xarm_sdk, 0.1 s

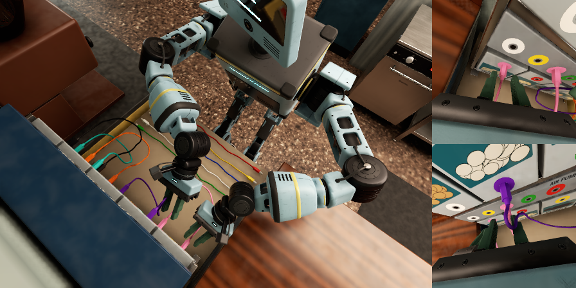R 684 90 215, 70 18 -69, -1 -97 -26, 28. L 695 180 137, 71 -23 -66, 1 -94 34, 28. Base. Camera 734 234 899, -39 -23 -89, -61 79 7
right.set_servo_cartesian([684.3, 89.9, 215.2, -159.4, -42.3, -14.6])
right.set_gripper_position(215)
left.set_servo_cartesian([695.4, 179.7, 137.1, 153.1, -42.0, 19.1])
left.set_gripper_position(220)
base.move(0.0, 0.0, 0.0)

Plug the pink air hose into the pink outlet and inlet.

right.set_servo_cartesian([645.5, 92.2, 254.0, -159.8, -42.3, -15.1])
right.set_gripper_position(214)
left.set_servo_cartesian([669.8, 184.5, 152.3, 154.1, -41.6, 22.0])
base.move(-0.1, 0.0, 0.0)
